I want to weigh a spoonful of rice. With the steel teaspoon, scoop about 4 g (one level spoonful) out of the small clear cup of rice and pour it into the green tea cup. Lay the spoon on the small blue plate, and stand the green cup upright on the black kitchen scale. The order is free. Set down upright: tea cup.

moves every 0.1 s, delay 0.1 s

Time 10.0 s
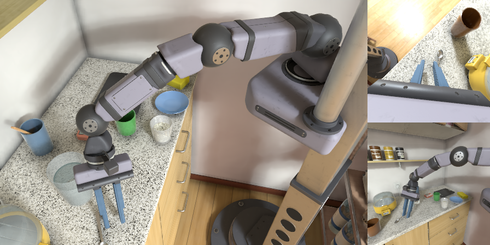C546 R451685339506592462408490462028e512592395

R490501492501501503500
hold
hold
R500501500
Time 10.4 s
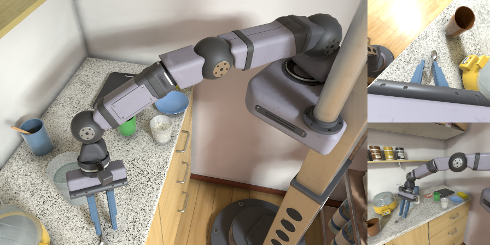C546 R449685338504593463408488462028e512595394

hold
R500500500
hold
R498501499500502501500
R496503498500503501500
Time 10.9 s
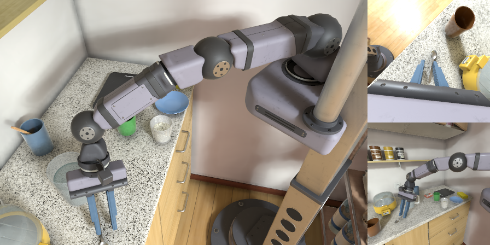C546 R449686337503593462408488463028e513595394

R496502497500503502500
R495502497501503502497
R495501497501503502500
R496502497500503501495
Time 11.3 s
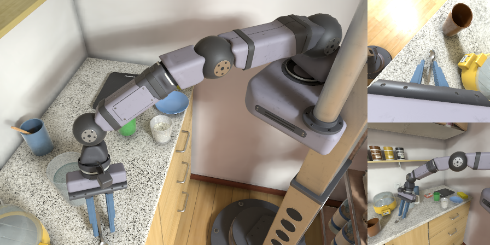C546 R447686336499593463407486467028e513595393

R496502497500502502500
R496503497500502502500
R497504498
R498505499500500500496
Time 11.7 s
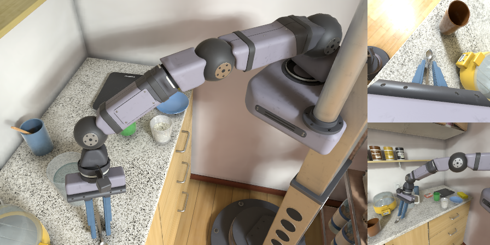C546 R446687335496593463406484470023e513596393

R499504500
R499504500
R500504500
R500504500
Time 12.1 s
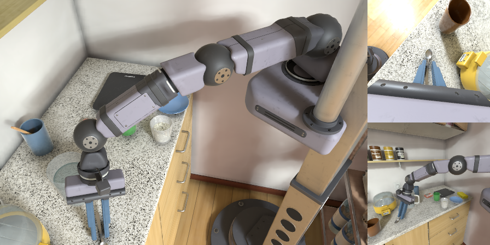C546 R445689335496593463406484470019e513599393

R500500500
hold
hold
hold
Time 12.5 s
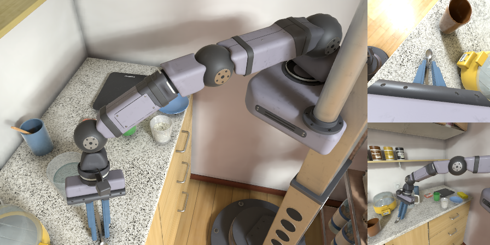C546 R445689335496593463406484470019e513599393

hold
hold
R500500500500500500481
hold
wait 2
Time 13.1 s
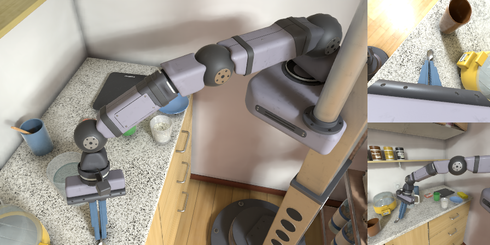C546 R445689335496593463406484470004e513599393

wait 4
R500499501500501500500
R501497502500502500500
R504494503500505499500
R507494505500508498500
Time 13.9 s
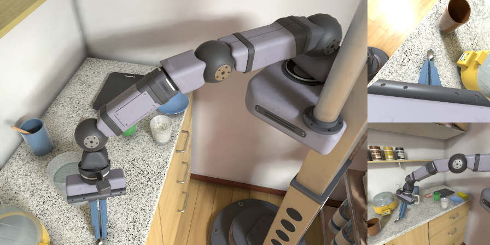C546 R446688336495593463405485473004e513594393

R510494507500512496500
R512496509500516495500
R512497511500517495500
R512499512500517495500
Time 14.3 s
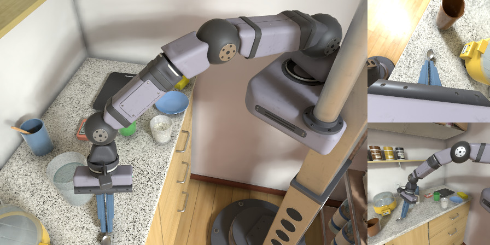C546 R451686340493593465400492497004e515582394

R510501514500517495500
R509503514500517496500
R508503514500516496500
R508503512500514496500
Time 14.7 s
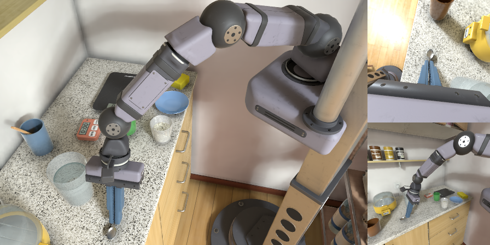C546 R455687347490594466402498522004e517574395

R506504509500510497500
R504505507500506498500
R503504504
R501503502500501500518
